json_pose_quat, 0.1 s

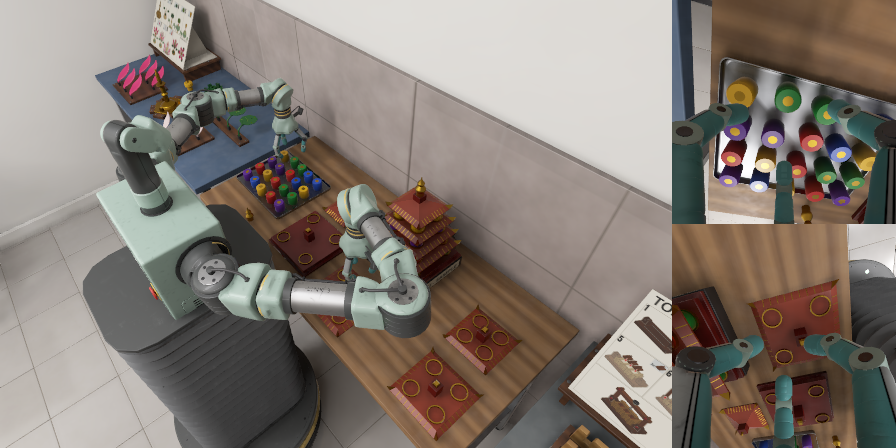R 378 -249 190, 0 0 -100, -71 71 0, 45, tips 0 -31 147, 27 15 147, -27 15 147. L 591 408 99, 0 0 -100, 70 -72 0, 81, tips 0 54 147, 40 -23 147, -39 -22 147. Base. Camera -65 -787 1118, 39 56 -73, 78 -63 -6
{"right": {"position": [0.378, -0.249, 0.190], "rotation": [0.001, -0.381, 0.924, 0.000], "gripper": 0.045, "thumb": [0.000, -0.031, 0.147], "index": [0.027, 0.015, 0.147], "middle": [-0.027, 0.015, 0.147]}, "left": {"position": [0.591, 0.408, 0.099], "rotation": [0.001, -0.926, -0.377, 0.002], "gripper": 0.081, "thumb": [0.000, 0.054, 0.147], "index": [0.040, -0.023, 0.147], "middle": [-0.039, -0.022, 0.147]}, "base": [0.000, 0.000, 0.000]}

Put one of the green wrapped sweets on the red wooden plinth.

{"right": {"gripper": 0.046}, "left": {"position": [0.605, 0.407, 0.075], "rotation": [0.001, -0.926, -0.377, -0.001], "gripper": 0.062, "thumb": [0.000, 0.046, 0.147], "index": [0.029, -0.017, 0.147], "middle": [-0.028, -0.016, 0.147]}}
